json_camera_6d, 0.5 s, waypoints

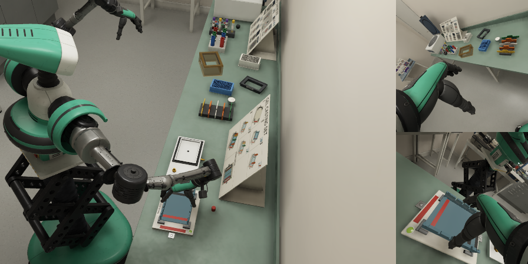R -78 276 1390, -13 77 63, -98 -19 2, 96, tips 15 -16 121, 21 109 123, 4 108 125, -13 108 122, -28 103 103. L -312 -447 1609, -6 71 70, -76 42 -50, 96, tips 15 12 123, 21 -106 124, 4 -106 125, -13 -107 122, -28 -104 102. Base. Camera 2031, 6 -71 -70
{"right": {"position": [-0.078, 0.276, 1.390], "rotation": [-0.135, 0.613, -0.778, -0.982, -0.185, 0.025], "gripper": 0.096, "thumb": [0.015, -0.016, 0.121], "index": [0.021, 0.109, 0.123], "middle": [0.004, 0.108, 0.125], "ring": [-0.013, 0.108, 0.122], "little": [-0.028, 0.103, 0.103]}, "left": {"position": [-0.312, -0.447, 1.609], "rotation": [0.649, 0.560, -0.515, -0.758, 0.422, -0.497], "gripper": 0.096, "thumb": [0.015, 0.012, 0.123], "index": [0.021, -0.106, 0.124], "middle": [0.004, -0.106, 0.125], "ring": [-0.013, -0.107, 0.122], "little": [-0.028, -0.104, 0.102]}, "base": [0.000, 0.000, 0.000]}

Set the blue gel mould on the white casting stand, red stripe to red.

{"right": {"position": [-0.079, 0.282, 1.396], "rotation": [-0.135, 0.614, -0.778, -0.983, -0.184, 0.026], "gripper": 0.095, "thumb": [0.014, -0.002, 0.125], "index": [0.020, 0.103, 0.125], "middle": [0.004, 0.103, 0.125], "ring": [-0.012, 0.104, 0.123], "little": [-0.028, 0.103, 0.103]}, "left": {"position": [-0.312, -0.447, 1.609], "rotation": [0.649, 0.560, -0.515, -0.758, 0.422, -0.497], "gripper": 0.096, "thumb": [0.015, 0.012, 0.123], "index": [0.021, -0.106, 0.124], "middle": [0.004, -0.106, 0.125], "ring": [-0.013, -0.107, 0.122], "little": [-0.028, -0.104, 0.102]}, "base": [0.000, 0.000, 0.000]}
